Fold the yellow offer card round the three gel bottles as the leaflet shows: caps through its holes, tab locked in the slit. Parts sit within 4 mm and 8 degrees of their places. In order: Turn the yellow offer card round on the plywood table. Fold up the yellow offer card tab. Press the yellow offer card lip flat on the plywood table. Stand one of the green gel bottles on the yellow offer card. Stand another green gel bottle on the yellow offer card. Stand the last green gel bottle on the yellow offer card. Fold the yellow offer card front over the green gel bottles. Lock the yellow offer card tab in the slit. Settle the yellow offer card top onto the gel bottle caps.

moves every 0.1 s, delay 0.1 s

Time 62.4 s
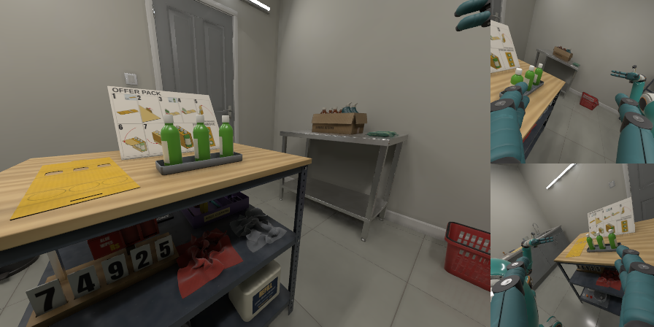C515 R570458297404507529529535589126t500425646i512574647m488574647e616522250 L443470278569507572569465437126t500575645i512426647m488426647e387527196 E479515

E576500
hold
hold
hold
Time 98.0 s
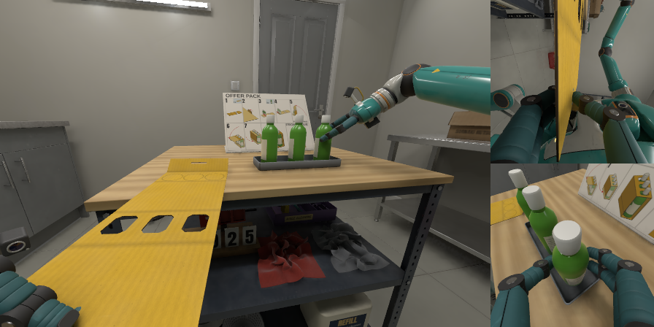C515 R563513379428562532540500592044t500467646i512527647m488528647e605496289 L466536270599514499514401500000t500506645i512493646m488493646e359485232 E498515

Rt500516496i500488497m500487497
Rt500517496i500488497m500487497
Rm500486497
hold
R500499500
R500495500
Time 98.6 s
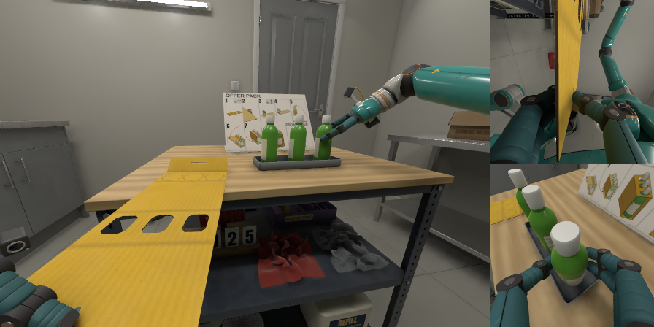C515 R563513379428562532540500592041t500468645i512525646m488527646e605496289 L466536270599514499514401500000t500506645i512493646m488493646e359485232 E498515

R500489500
R500480500
R501474500
R501474500
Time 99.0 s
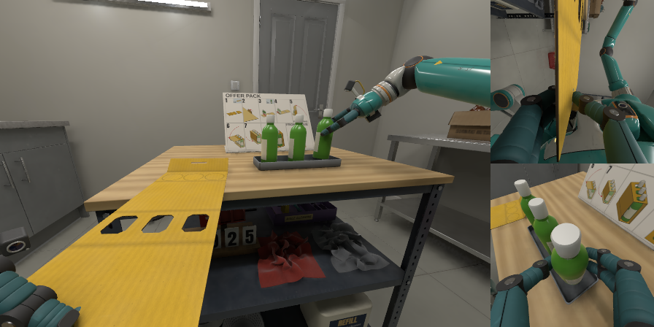C515 R563506379428562532540500592041t500468645i512525646m488527647e606493290 L466535270599514499514401500000t500506645i512493646m488493646e359485232 E498515

R500479500
R500489500
hold
hold
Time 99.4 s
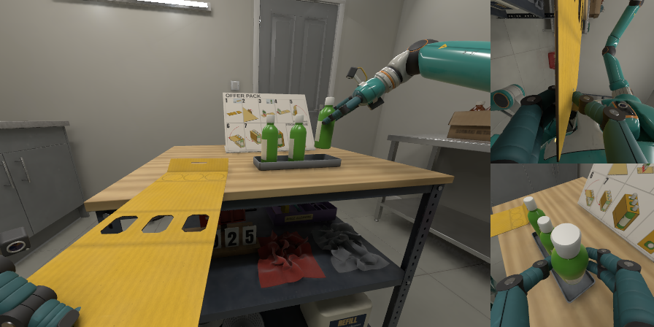C515 R563500379428562532540500592041t500468645i512525646m488527647e606490291 L466536270599514499514401500000t500506645i512493646m488493646e359485232 E498515

R495500487e506510492
R489500473500499500500
R485499462
R482499455500499500500
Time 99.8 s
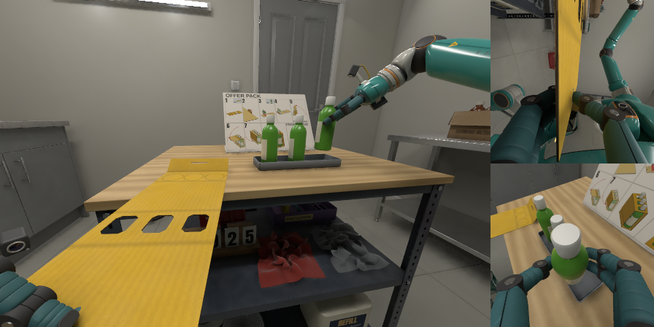C515 R558501369428562531540500592041t500468645i512525646m488527647e611495284 L466536270599514499514401500000t500506645i512493646m488493646e359485232 E498515

R479499452500498500500
R477499451
R474499453499498500500
R470500457499497500500
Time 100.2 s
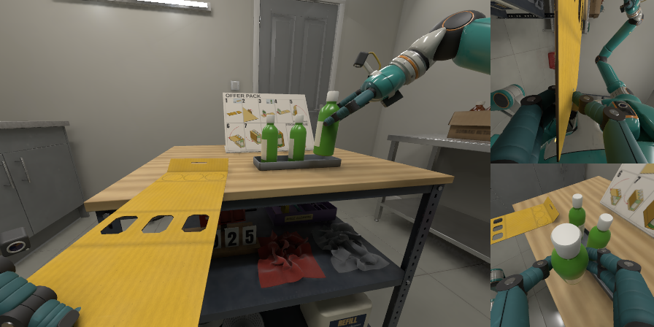C515 R548501349428563530538500593041t500468645i512525646m488527647e619500273 L466536270599514499514401500000t500506645i512493646m488493646e359485232 E498515

R464500462500497500500e500508494
R459500467500497500500
R455500472499497499500
R452499476499497499500
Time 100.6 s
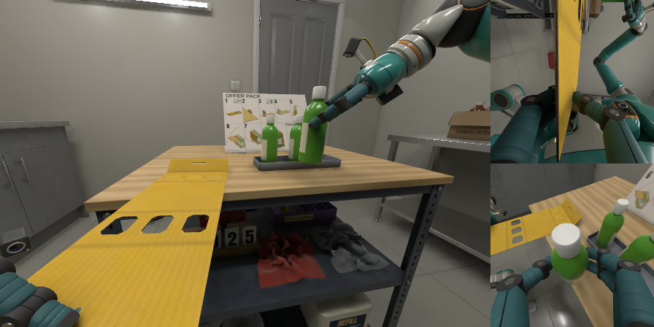C515 R531501334427564526534500594041t500468645i512525646m488527647e618502273 L466536270599514499514401500000t500506645i512493646m488493646e359486232 E498515

R450499479500496500500
R449500481500496500500
R448500486499497499500
R447499491499497499500e461504531
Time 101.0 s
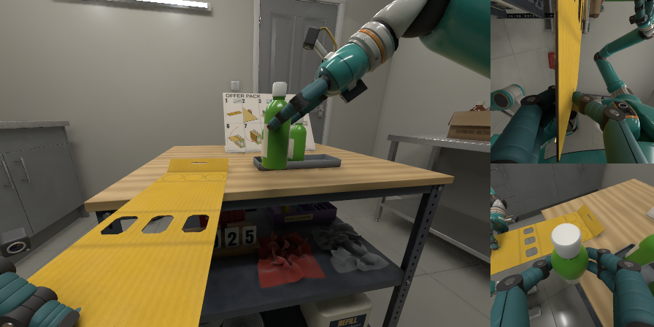C515 R509502326427565522529500596041t500468645i512525646m488527647e607503284 L466536270599514499514401500000t500506645i512493646m488493646e359486232 E498515

R448500501500497500500
R449500511500497500500
R453500522
R457500530500498500500 Lm500518490
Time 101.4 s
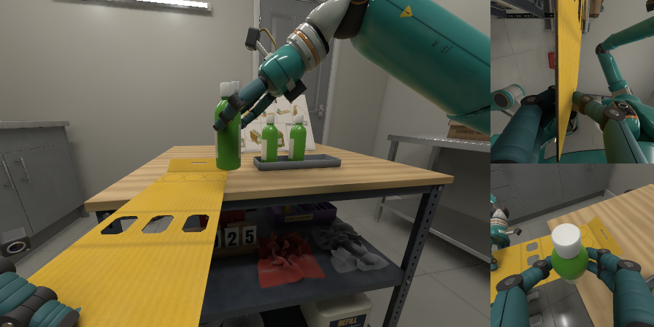C515 R487502330427565519526501597041t500468645i512525646m488527647e588503296 L466536270599514499514401500000t500506645i512493646m488493646e359486232 E498515

R460501534500498500500
R461502533500498500500
R463508527
R465514518
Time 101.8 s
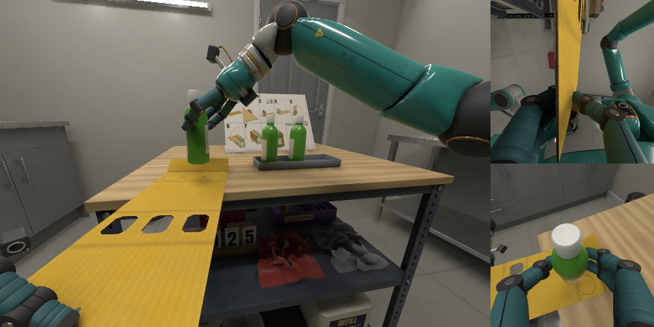C515 R470504344426566517523501597041t500468645i512525646m488527647e571500303 L466536270599514499514401500000t500507645i512493646m488493646e359486232 E498515

R472515510
R481512506
R491507503
hold
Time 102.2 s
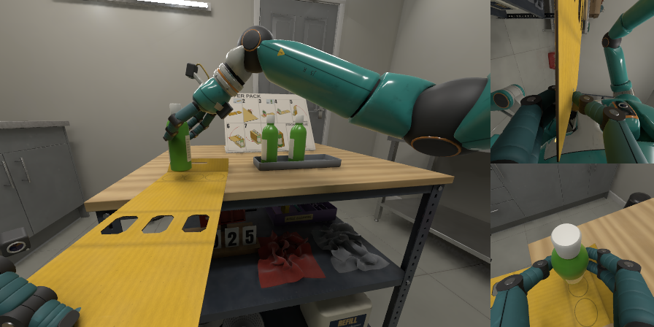C515 R461509347426565517523501597041t500468645i512525646m488527647e564500304 L466536270599514499514401500000t500507645i512493646m488493646e359486232 E498515

hold
hold
R495503501500500499500
R489506501e488502500
R487507501501499499500
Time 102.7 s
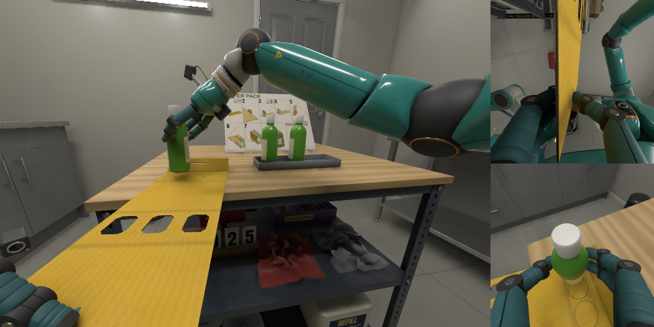C515 R459510347427566517523500597041t500468645i512525646m488527647e561501304 L466536270599514499514401500000t500507645i512493646m488493646e359486232 E498515

R489507501
R493507500
R497507500
R500505500
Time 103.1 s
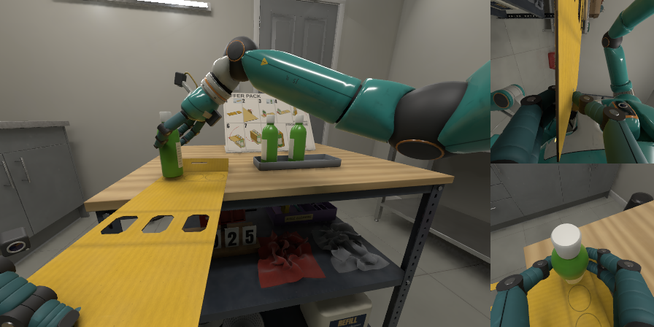C515 R455513347427566517522499597041t500468645i512525646m488527647e558502303 L466536270599514499514401500000t500507645i512493646m488493646e359485232 E498515

hold
hold
hold
R500498500
R501496500
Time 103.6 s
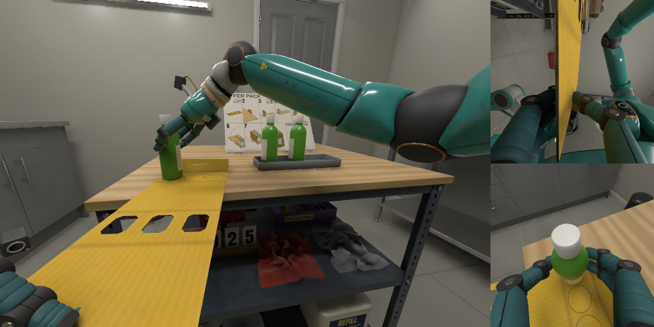C515 R455514347427566517522499597041t500468645i512525646m488527647e558502303 L466536270599514499514401500000t500507645i512493646m488493646e359485232 E498515

R502496501
R503498502
R502501501
R501503500
